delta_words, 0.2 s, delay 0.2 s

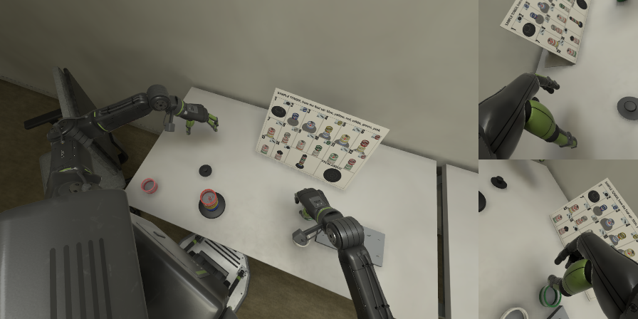R 202 718 170, -2 100 5, -25 -5 97, 11, tips 15 28 124, 15 65 125, 7 44 74, -10 40 66, -22 40 59. L -151 721 481, 0 100 1, -98 0 -21, 93, tips 15 8 124, 24 -101 125, 6 -101 125, -9 -40 66, -21 -39 59. Base. Camera 877, 0 90 44, 100 0 0

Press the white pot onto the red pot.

R right 87 down 6 near 14 tipnear 2 cw 7 tipright 1 close 1t500500500i500500500m500500500r500500500l500500499 L right 0 open 1t500500500i500500500m500499500r500500500l500500500 B500500500
